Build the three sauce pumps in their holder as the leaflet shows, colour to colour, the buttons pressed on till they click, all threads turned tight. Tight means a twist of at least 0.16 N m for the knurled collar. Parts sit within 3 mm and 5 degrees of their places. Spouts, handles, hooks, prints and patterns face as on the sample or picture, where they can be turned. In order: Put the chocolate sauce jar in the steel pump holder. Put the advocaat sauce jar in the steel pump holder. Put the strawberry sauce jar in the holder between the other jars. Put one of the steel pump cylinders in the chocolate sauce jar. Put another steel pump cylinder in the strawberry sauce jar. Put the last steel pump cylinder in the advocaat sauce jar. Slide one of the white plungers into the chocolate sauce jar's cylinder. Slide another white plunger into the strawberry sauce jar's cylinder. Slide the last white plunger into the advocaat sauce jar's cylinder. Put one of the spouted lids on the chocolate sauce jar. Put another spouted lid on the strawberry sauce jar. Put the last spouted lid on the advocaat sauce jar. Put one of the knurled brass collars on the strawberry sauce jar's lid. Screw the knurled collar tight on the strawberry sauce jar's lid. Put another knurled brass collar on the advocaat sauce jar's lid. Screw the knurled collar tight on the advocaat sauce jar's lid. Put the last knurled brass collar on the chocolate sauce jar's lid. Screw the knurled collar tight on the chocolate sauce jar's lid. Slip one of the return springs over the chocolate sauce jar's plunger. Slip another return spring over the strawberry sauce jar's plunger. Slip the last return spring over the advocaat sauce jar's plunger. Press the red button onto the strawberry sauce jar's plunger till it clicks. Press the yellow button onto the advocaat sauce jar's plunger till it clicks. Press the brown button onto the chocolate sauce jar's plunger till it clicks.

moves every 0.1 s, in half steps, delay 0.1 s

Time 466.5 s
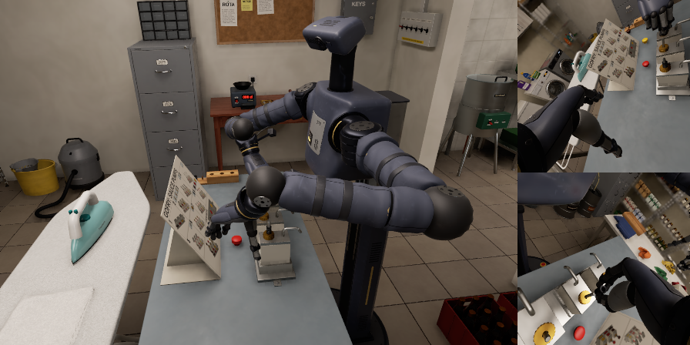C527 R501646491500600500552500414008t515535624i524557626m506558625r490542556l478542551e472622584 L487626403500600500571500429096t515512623i521394624m504394625r487393622l472396602e579588374

hold
R497506500502500496500
R497512503502500493500
R497514503
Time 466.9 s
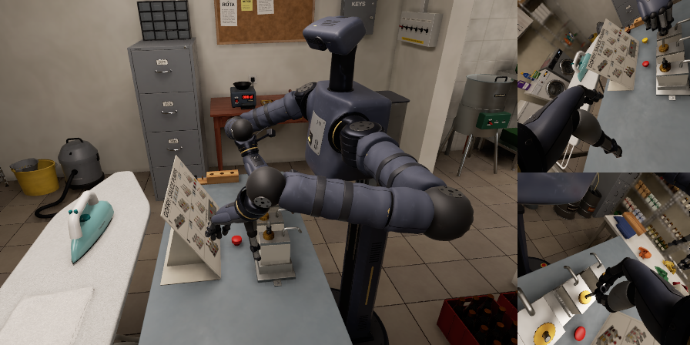C527 R501647491501600501552500414008t515535624i524557626m506558625r490542556l478542551e473622584 L487626403500600500571500429096t515512623i521394624m504394625r487393622l472396602e579588374

R498514501500500497500
R500512500
R500510500502500499500
R500510500
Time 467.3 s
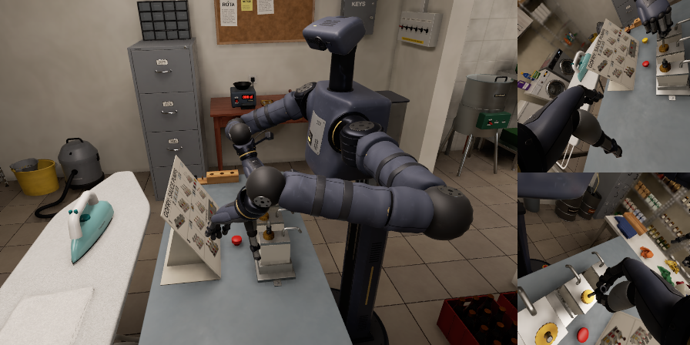C527 R501650491504600501552499414008t515535624i524557626m506558625r490542556l478542551e474624585 L487626403500600500571500429096t515512623i521394624m504394625r487393622l472396602e579588374

R500512500
R500516500
R500520500
R500528500
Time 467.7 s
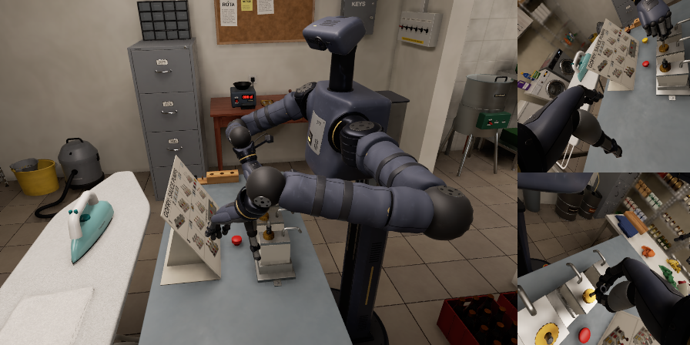C527 R501653491504600502552499414008t515535624i524557626m506558625r490542556l478542551e474625585 L487626403500600500571500429096t515512623i521394624m504394625r487393622l472396602e579588374

R498532501
R498530501
R501522502
R501516502t503507498i499493497r500501500
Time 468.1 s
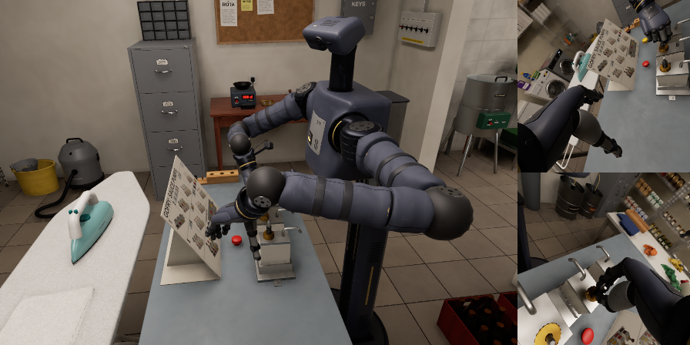C527 R500660491504600502552499414008t515535624i524557626m506558625r490542556l478542551e476628586 L487626403500600500571500429096t515512623i521394624m504394625r487393622l472396602e579588374

R500510500
R500506500
R500504500
hold
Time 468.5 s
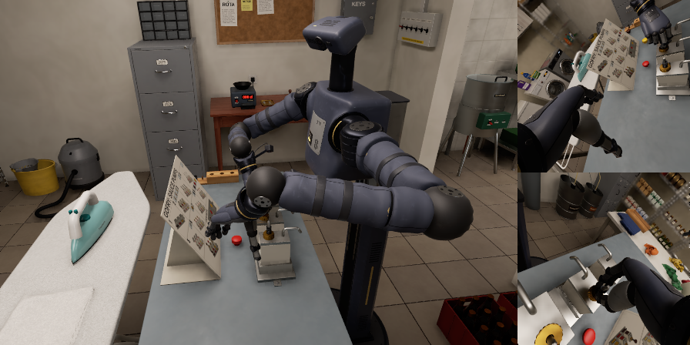C527 R500662491504600502552499414008t515534624i524557625m506557625r490543556l478542551e477630587 L487626403500600500571500429096t515512623i521394624m504394625r487393622l472396602e579588374

hold
Rt501505499i499496499m500499500
Rt500502500i500499500m500499500
Rt500499500i500501500m500501500
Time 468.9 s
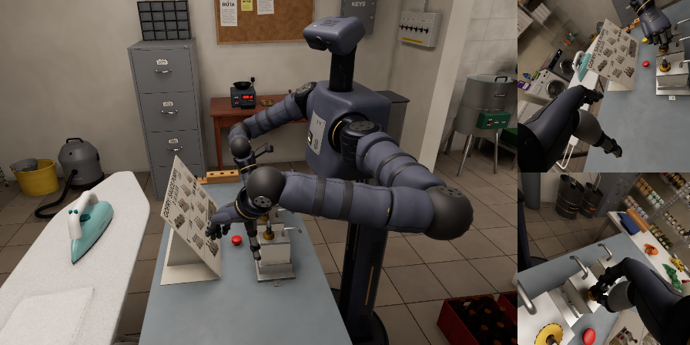C527 R500662491504600502552499414008t515534624i524557625m506557625r490543556l478542551e477630587 L487626403500600500571500429096t515512623i521394624m504394625r487393622l472396602e579588374

Rt500498500i500502500m500502500
Rt500497500i500503500m500504500
Rt500496500i500504500m500505500
Rt500496500i500507500m500506500r500499502l500498504
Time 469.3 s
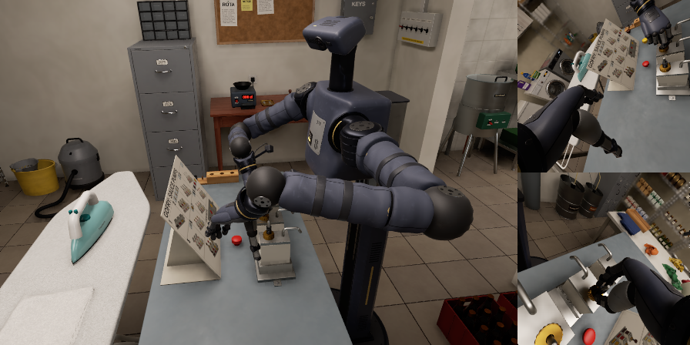C527 R500662491504600502552499414014t515531624i525560625m506560625r490543556l478542551e477630587 L487626403500600500571500429096t515512623i521394624m504394625r487393622l472396602e579588374

Rt500497500m500505500r500498506l500499503
Ri499504500r500499504l501498506
Rl500500503
Rr500500502l500500503
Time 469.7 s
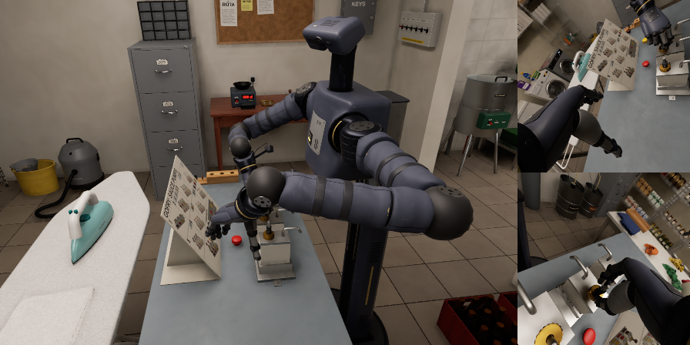C527 R500662491504600502552499414023t515528624i524566625m506566625r490541561l478540556e477630587 L487626403500600500571500429096t515512623i521394624m504394625r487393622l472396602e579588374

Rl500500502
Rr500500502
Rr500500502
Rr500500502l501500501
Rt500499500i500501500m500501500
R500494500r500500502l500499501
R500484500r500499501l500499501
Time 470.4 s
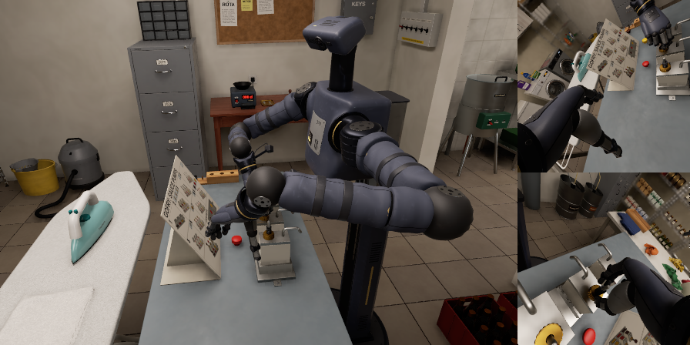C527 R500662491504600502552499414024t515528624i524567625m506566625r490541564l479540559e477630587 L487626403500600500571500429096t515512623i521394624m504394625r487393622l472396602e579588374

R500460500r500499501
R497440505500502500500
R476436537500510500500
R454446570501520502500e506456580
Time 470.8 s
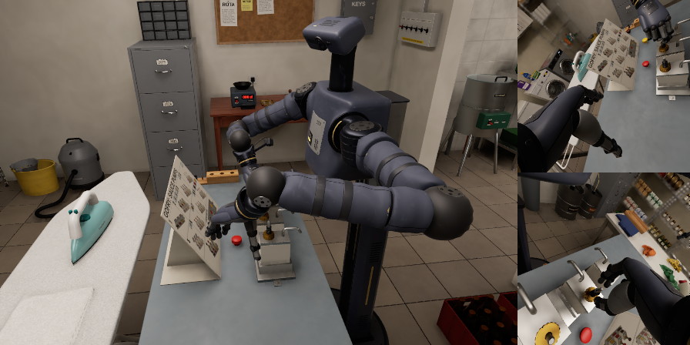C527 R500654491504600501551499414026t515527624i524567625m506567625r490540566l479539560e475626586 L487626403500600500571500429096t515512623i521394624m504394625r487393622l472396602e579588374

R439466593501526502500
R433484602500528500500
R432496604500530500500
R434504600501532502500
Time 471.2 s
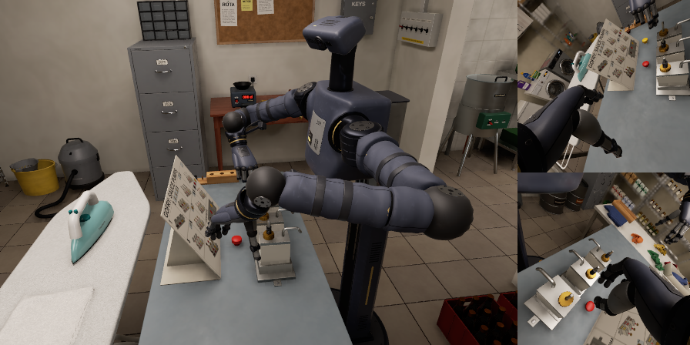C527 R488646510503600501535500406026t515527624i524567625m506567625r490540566l479539560e480618607 L487626403500600500571500429096t515512623i521394624m504394625r487393622l472396602e579588374

R434508600503532500500
R432512601503532500500
R432514601501534502500
R432518601501536502500
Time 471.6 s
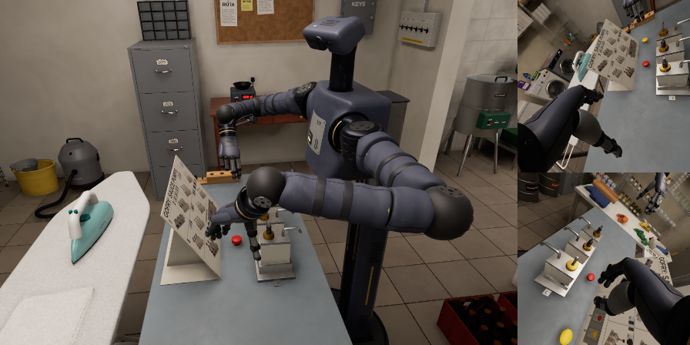C527 R473647532503600501511501401026t515527624i524567625m506567625r490540566l479539560e495612627 L487626403500600500571500429096t515512623i521394624m504394625r487393622l472396602e579588374

R434522600501536502500
R433524598501536502500
R434526597501538502500
R434530597501538502500
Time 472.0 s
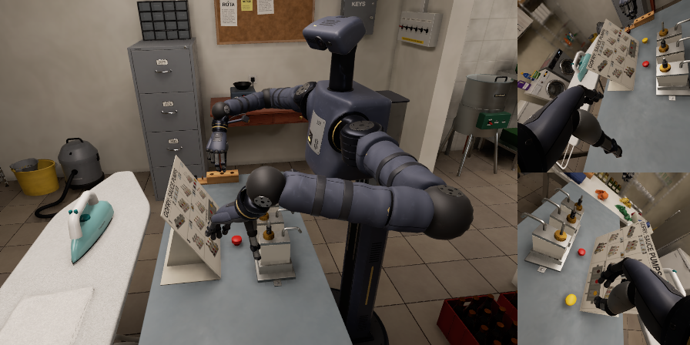C527 R459652554502600500484501401026t515527624i524567625m506567625r490540566l479539560e509606638 L487626403500600500571500429096t515512623i521394624m504394625r487393622l472396602e579588374

R434534597501536502500
R434538597501536502500
R436542595500536503500
R437544594500534503500
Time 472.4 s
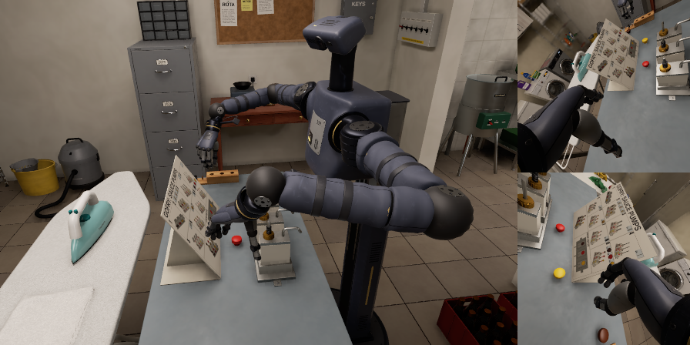C527 R444659575502600500457501410026t515527624i524567625m506567625r490540566l479539560e515602642 L487626403500600500571500429096t515512623i521394624m504394625r487393622l472396602e579588374

R439548593501534502500e500502500
R439552590501532502500e491508495
R441558586501530502500
R444566584501530502500
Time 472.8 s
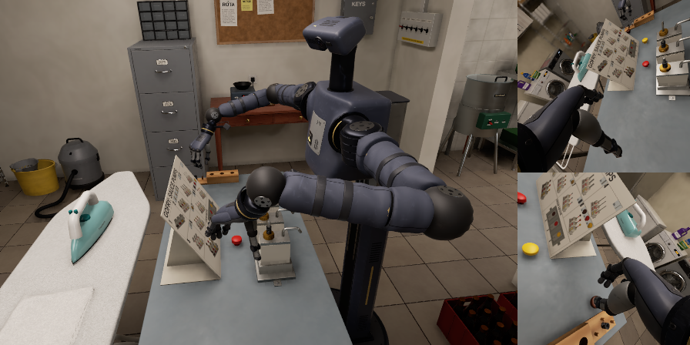C527 R430669595501600499436500423026t515527624i524567625m506567625r490540566l479539560e516603642 L487626403500600500571500429096t515512623i521394624m504394625r487393622l472396602e579588374

R447572578501528502500
R453570569501524502500
R466554548501516502500
R479536528501510502500
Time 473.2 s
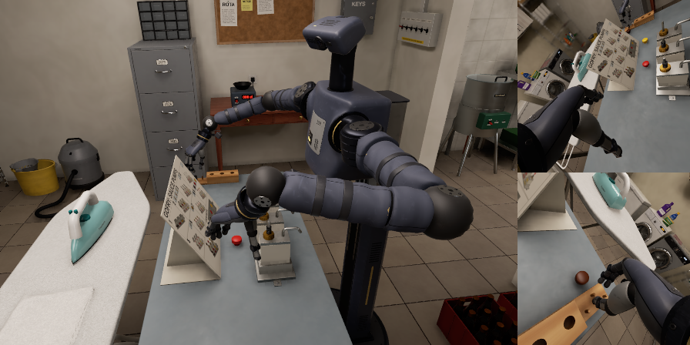C527 R419684613501600500421500438026t515527624i524567625m506567625r490540566l479539560e511611638 L487626403500600500571500429096t515512623i521394624m504394625r487393622l472396602e579588374

R492516512
R498504501
hold
hold
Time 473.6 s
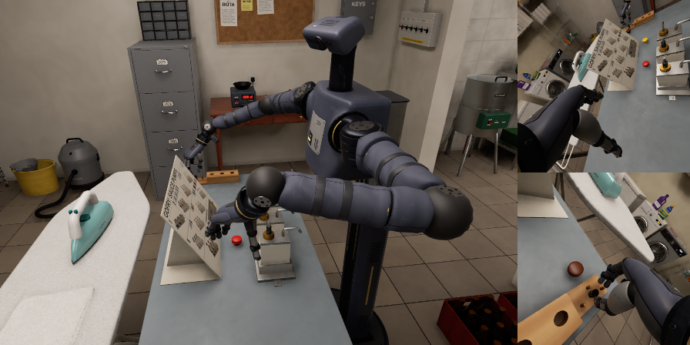C527 R416689617500600500419500442026t515527624i524567625m506567625r490540566l479539560e509614636 L487626403500600500571500429096t515512623i521394624m504394625r487393622l472396602e579588374

R500512500
R500524500500502500500
R500530497
R502528499
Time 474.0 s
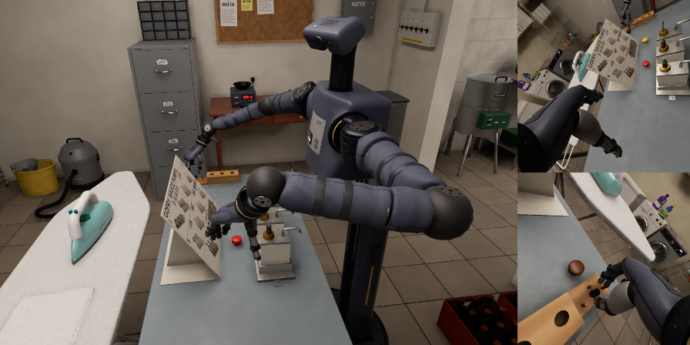C527 R416691617500600500418500443026t515527624i524567625m506567625r490540566l479539560e508615635 L487626403500600500571500429096t515512623i521394624m504394625r487393622l472396602e579588374

R500520500
R500512500
hold
hold
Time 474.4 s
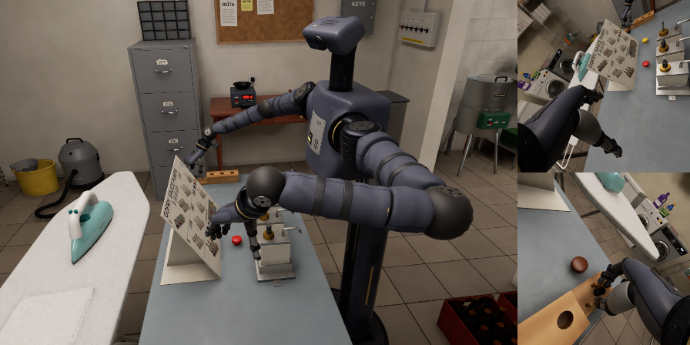C527 R416696617500600500418500443026t515527624i524567625m506567625r490540566l479539560e507618634 L487626403500600500571500429096t515512623i521394624m504394625r487393622l472396602e579588374

hold
R500500500t500505500i500495500m500496500
hold
Rt500505500i500495500m500496500
Rt500505500i500495500m500495500
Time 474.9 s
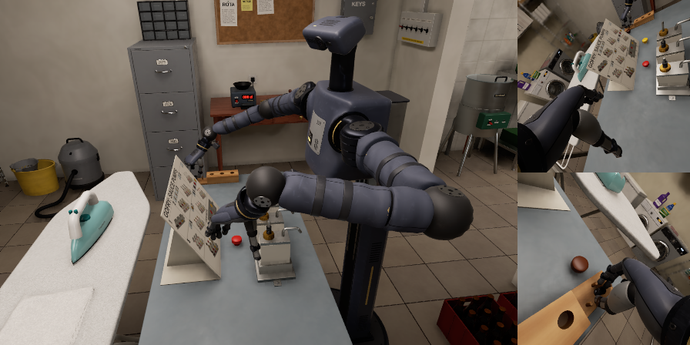C527 R416696617500600500418500443019t515530625i524564625m506564625r490540566l479539560e507618634 L487626403500600500571500429096t515512623i521394624m504394625r487393622l472396602e579588374

Rt500505500i500495500
Rt500505500i500500499m500495500
Rt500501500i500502500m500495500
Rt500503498i500497499m500499499
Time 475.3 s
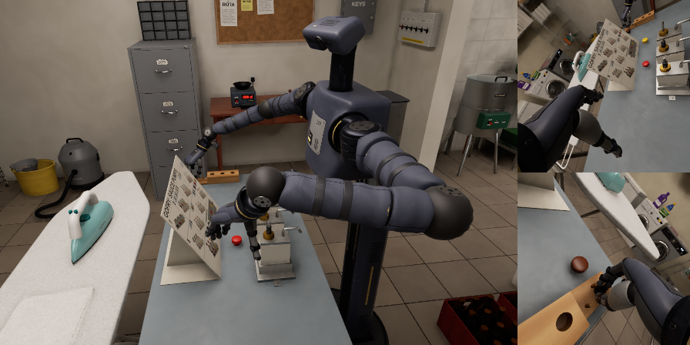C527 R416696617500600500418500443010t515535625i524560626m506560625r490540566l479539560e507618634 L487626403500600500571500429096t515512623i521394624m504394625r487393622l472396602e579588374

Rt501508497i499494499m500498498r500500498l500501498
Rt500507498r500500497l501500497
Rl501500497
R500496500t500505499i500497499r500500497l501500497
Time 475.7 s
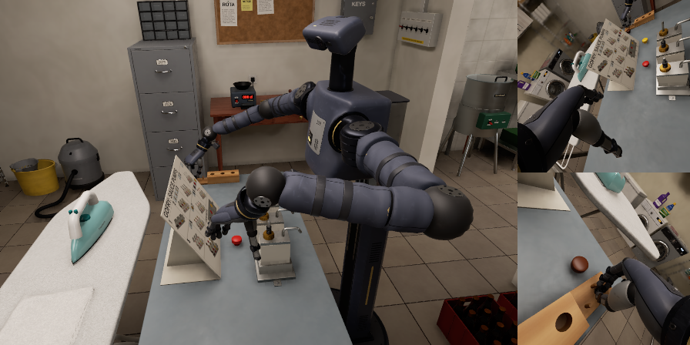C527 R416696617500600500418500443009t515536624i524559625m506559625r490540564l479539558e507618634 L487626403500600500571500429096t515512623i521394624m504394625r487393622l472396602e579588374

R500490500r500500497
R500482500l500500498
R503470495500496500500
R511458488500492500500r500501498l500501499
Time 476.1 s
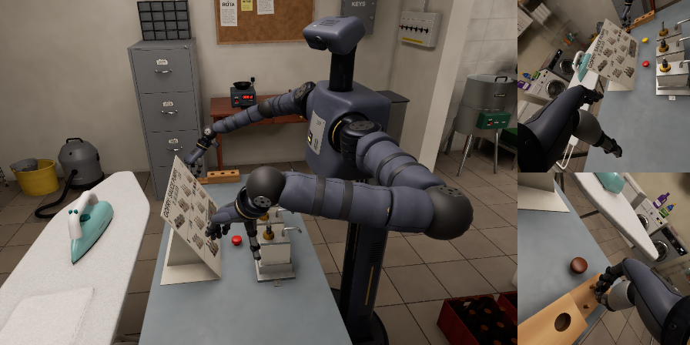C527 R416694617500600500418500443009t515536624i524559625m506559625r490540561l479539555e508617634 L487626403500600500571500429096t515512623i521394624m504394625r487393622l472396602e579588374

R526450471500482500500
R544448444500470500500
R561450423500460500500
R572454414499452498500t501507498i499497499m500497499r499501499l500501499e521464519
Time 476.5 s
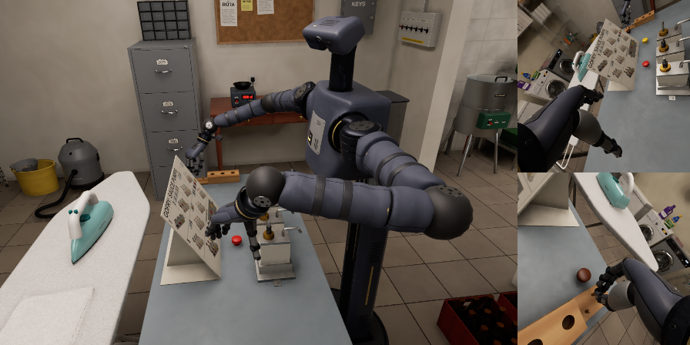C527 R422684610500600500427500432009t515536624i524559625m506559625r491541559l479540554e512611639 L487626403500600500571500429096t515512623i521394624m504394625r487393622l472396602e579588374

R575456411499448498500t501508498l500501498
R572456411499446498500i499496499r499501498
R574456410499442498500r500501498
R574456410499440498500l500500499
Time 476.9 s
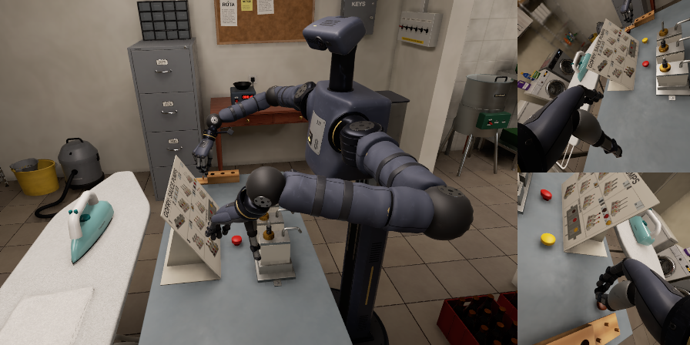C527 R437674591500600500457500410008t515536624i524559625m506559625r490542558l478541552e516605642 L487626403500600500571500429096t515512623i521394624m504394625r487393622l472396602e579588374

R574456410499438498500
R572456408499438498500
R572458408499438498500
R572458408499436498500
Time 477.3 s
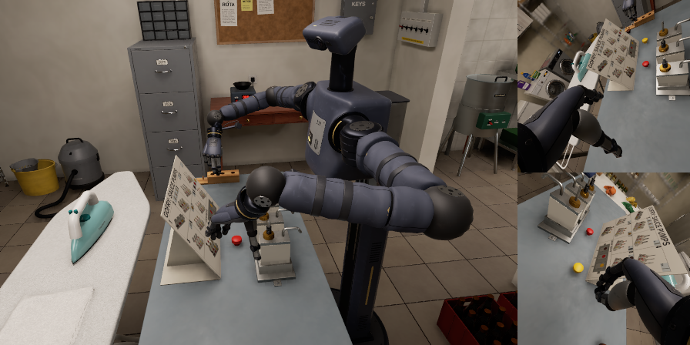C527 R453665571500600500501500400008t515536624i524559625m506559625r490542557l478541551e513606641 L487626403500600500571500429096t515512623i521394624m504394625r487393622l472396602e579588374

R572456408500436500500e447522466
R572456408500438500500
R574456410499440498500
R574456410500442497500
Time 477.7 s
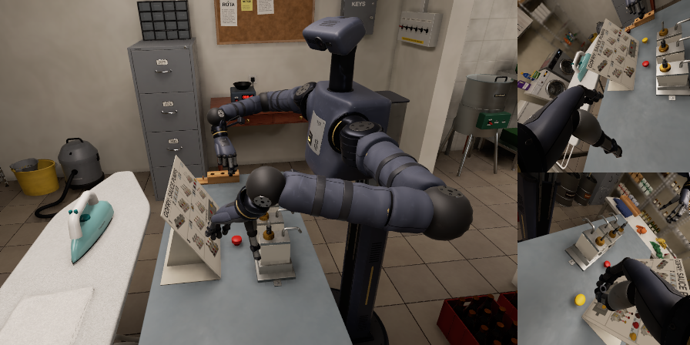C527 R469655552499600500546501411008t515536624i524559625m506559625r490542557l478541551e502611634 L487626403500600500571500429096t515512623i521394624m504394625r487393622l472396602e579588374

R574458410500446497500t500504498i499497499
R572460408499448498500r500500501l501500501
R572466411499452498500
R571476412500456500500m500498499e433510392
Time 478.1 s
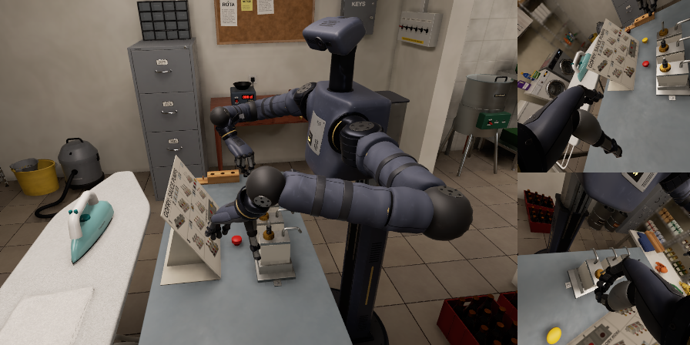C527 R485646532500600500579500438009t515536624i524559625m506559625r490542557l478541552e486617616 L487626403500600500571500429096t515512623i521394624m504394625r487393622l472396602e579588374

R557492431500466500500
R534514460499480498500t501506499
R513522484499490498500t501505499
R504512499
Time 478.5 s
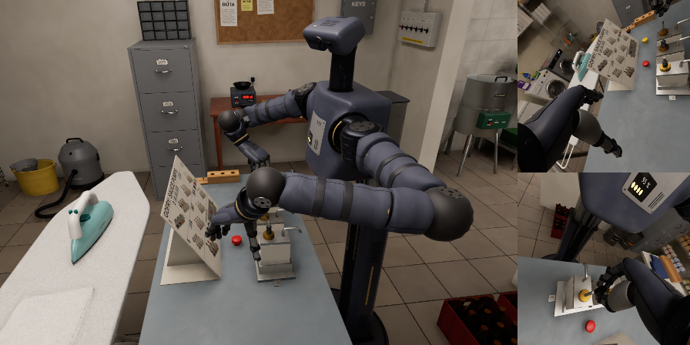C527 R497645517500600501592500460009t515536624i524559625m506559625r490542558l479541552e476619598 L487626402500600500571500429096t515512623i521394624m504394625r487393622l472396602e579588374

hold
Rr500500501
hold
hold
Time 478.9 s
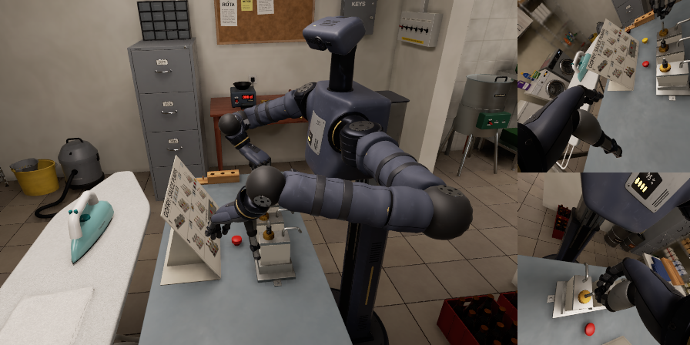C527 R498646517500600500592500462009t515536624i524559625m506559625r490542558l479541552e476620597 L487626403500600500571500429096t515512623i521394624m504394625r487393622l472396602e579588374

R497506500502500496500
R496510501503502495500
R497512503503502495500
R497512503505500496500
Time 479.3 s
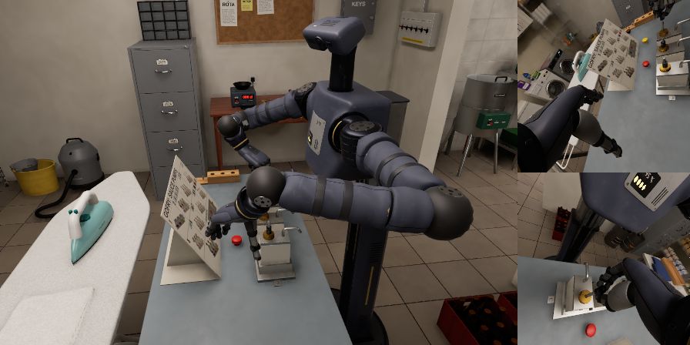C527 R497647517502600502592499461009t515536624i524559625m506559625r490542558l479541552e476621597 L487626403500600500571500429096t515512623i521394624m504394625r487393622l472396602e579588374

R498512501
R500512500500500500500
R500512500
R501512502
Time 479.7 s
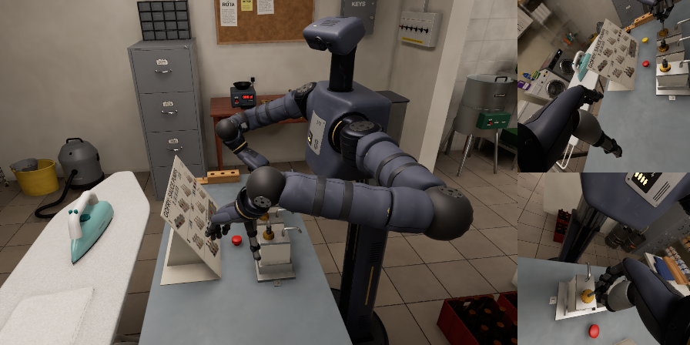C527 R497650517504600503592498461009t515536624i524559625m506559625r490542558l479541552e477622597 L487626403500600500571500429096t515512623i521394624m504394625r487393622l472396602e579588374

R500516500
R500520500
R502526499
R500532500
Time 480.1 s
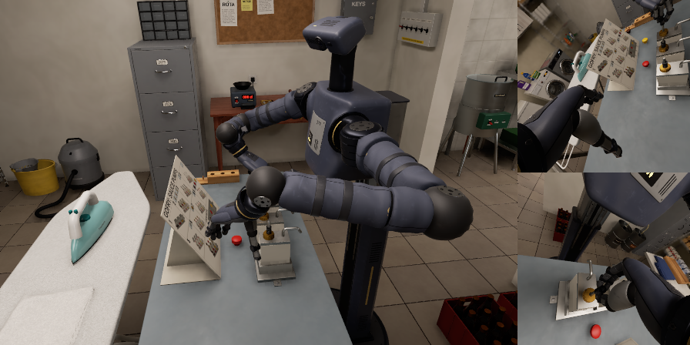C527 R497653517504600503592498461009t515536624i524559625m506559625r490542558l479541552e478624597 L487626403500600500571500429096t515512623i521394624m504394625r487393622l472396602e579588374

R500530500
R501524502t499505499l500500501
R500516500
R500508500
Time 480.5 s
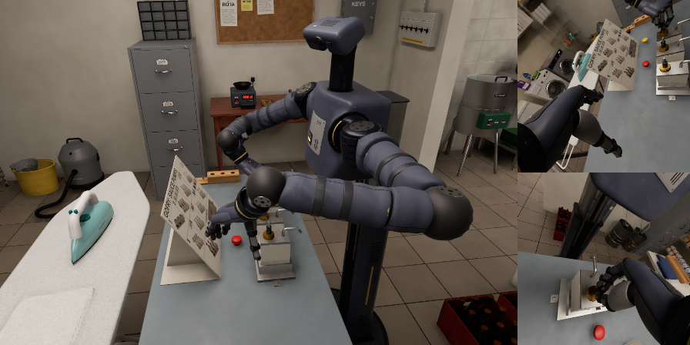C527 R497660517504600503592498461009t515536624i524559625m506559625r490542559l479541553e479627598 L487626403500600500571500429096t515512623i521394624m504394625r487393622l472396602e579588374

R500504500
R500504500
hold
hold
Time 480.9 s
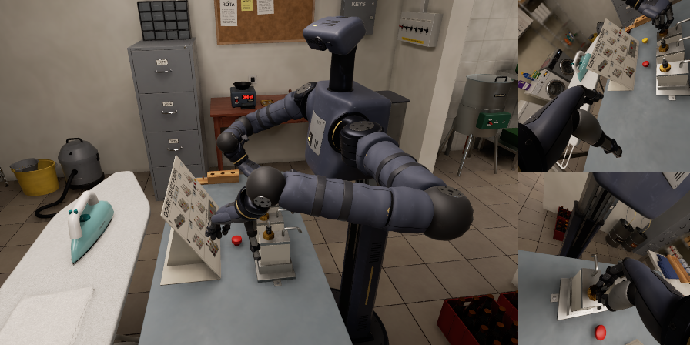C527 R497661517504600503592498461009t514536624i524559625m506559625r490542559l478541553e480627598 L487626403500600500571500429096t515512623i521394624m504394625r487393622l472396602e579588374

hold
Rt500503499i500498499m500499499
Rt501500500i500499500m500499500
Rt500498500i500502500m500502500
Rt500497500i500503500m500503500
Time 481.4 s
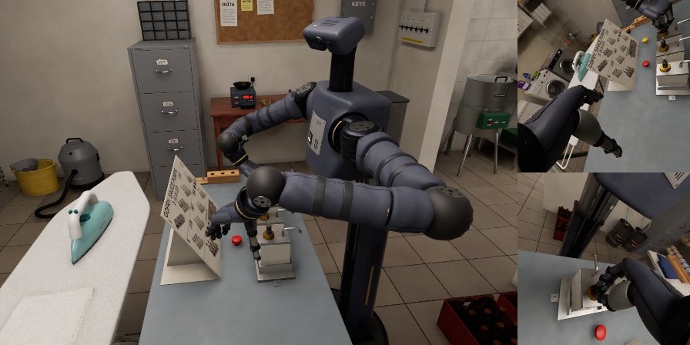C527 R497661517504600503592498461009t514535624i524559625m506560625r490542559l478541553e480627598 L487626403500600500571500429096t515512623i521394624m504394625r487393622l472396602e579588374

Rt500496500i500504500m500504500
Rt500493500i500506500m500506500r500499502l500499501
Rm500504500r500498504
Rt501497500r500499504l500499502
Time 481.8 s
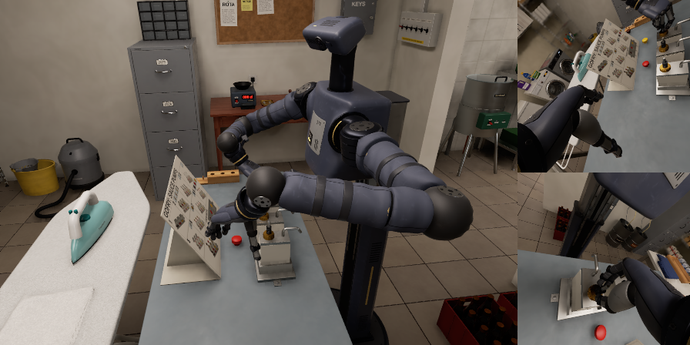C527 R497661517504600503592498461019t514530625i524563625m506564625r490542559l478541554e480627598 L487626403500600500571500429096t515512623i521394624m504394625r487393622l472396602e579588374

Rr500499505
Rr500500502l500500502
Rr500500502
Rr500500501l500500502
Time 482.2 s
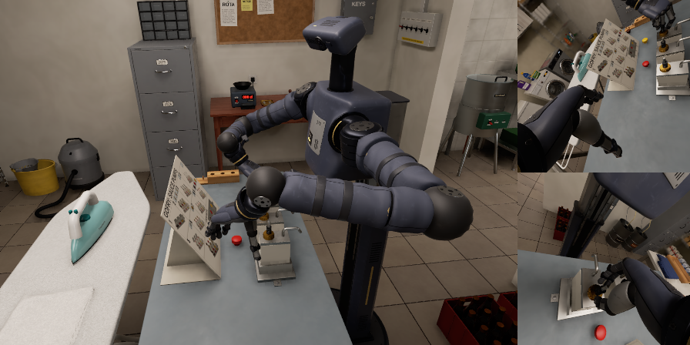C527 R497661517504600503592498461024t515527625i524566625m506566625r490540565l478540556e480627598 L487626403500600500571500429096t515512623i521394624m504394625r487393622l472396602e579588374

hold
Rr500500501l500500502
hold
R500498500
R500492500l501499501
R500476500
R501456502
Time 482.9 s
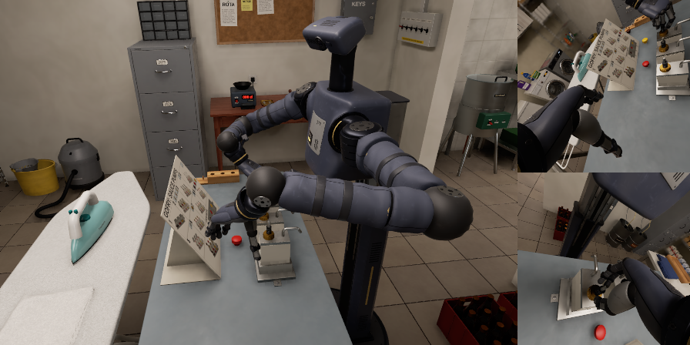C527 R497660517504600503592498461024t515527625i524566625m506566625r490540566l478539559e480627598 L487626403500600500571500429096t515512623i521394624m504394625r487393622l472396602e579588374

R488448489
R464452465
R445478447
R437520438
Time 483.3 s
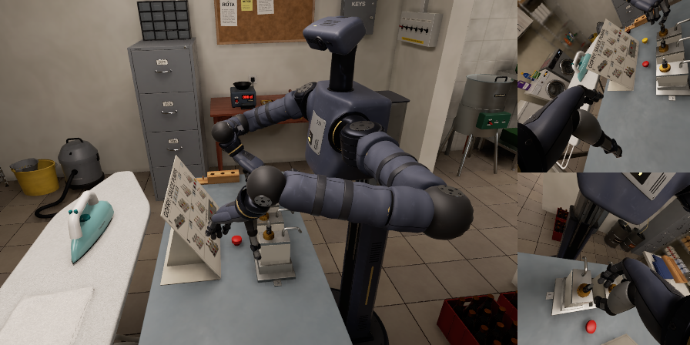C527 R492650512504600503592498461024t515527625i524566625m506566625r490540566l479539559e476623593 L487626403500600500571500429096t515512623i521394624m504394625r487393622l472396602e579588374

R438556439500508500500e491510451
R447576447500522503500
R459590461498534507500
R470600475497540505500
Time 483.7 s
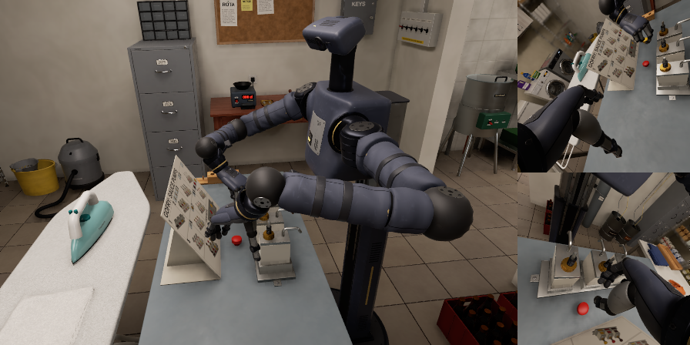C527 R479662500504600503587498451024t515527625i524566625m506566625r490540566l479539559e473625582 L487626403500600500571500429096t515512623i521394624m504394625r487393622l472396602e579588374

R480604488497540505500
R488604494497538505500
R494588499497530505500
R498562501498518504500
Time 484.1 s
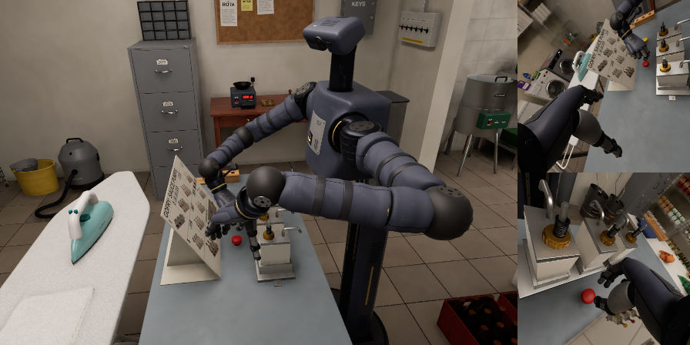C527 R475684497501600501570500429024t515527625i524566625m506566625r490540566l479539559e479634585 L487626403500600500571500429096t515512623i521394624m504394625r487393622l472396602e579588374

R501534502500510503500
R501514502
hold
hold
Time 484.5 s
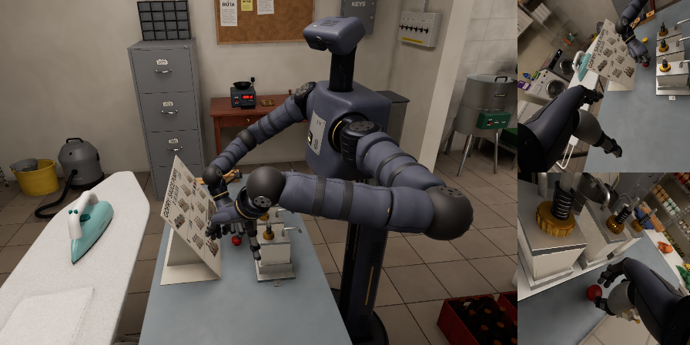C527 R475691497500600500566500425024t515527625i524566625m506566625r490540566l479539559e483638587 L487626403500600500571500429096t515512623i521394624m504394625r487393622l472396602e579588374

R502502499t500496500i500504500m500504500
R502506499t500487500i500513500m500512500
R501510502t500488500i500512500
R501512502497500500500
R500512500i500502500
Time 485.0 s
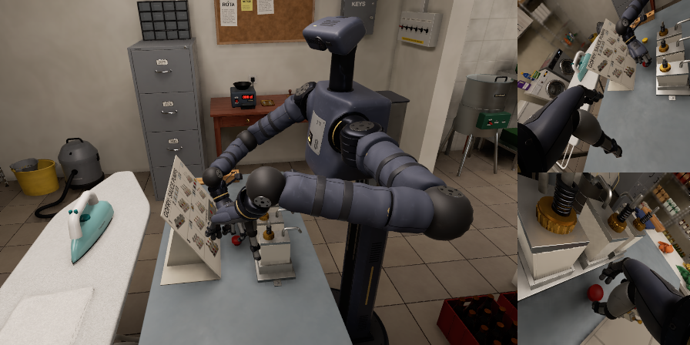C527 R475692497500600500566500425047t515516625i524578625m506577625r490540566l479539559e483639586 L487626403500600500571500429096t515512623i521394624m504394625r487393622l472396602e579588374

R500510500
R500510500
R500512500
R500512500
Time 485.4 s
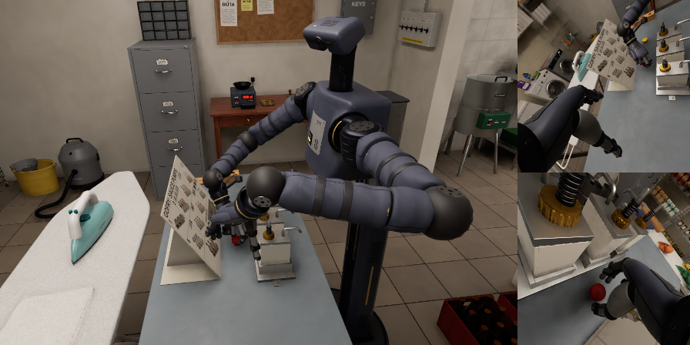C527 R475695497500600499566499425049t515515625i524579625m506578625r490540566l479539559e484640587 L487626403500600500571500429096t515512623i521394624m504394625r487393622l472396602e579588374

R500512500
R501510502
R501508502
hold
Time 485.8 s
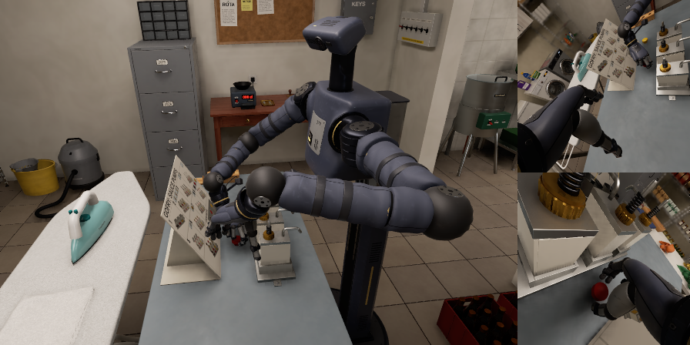C527 R475697497500600499566499425049t515515625i524579625m506578625r490540566l479539559e485641586 L487626403500600500571500429096t515512623i521394624m504394625r487393622l472396602e579588374

R500502500
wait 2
Rt500505500i500496500m500496500
Rt500506500i500495500
Rt500506500i500495500m500496500
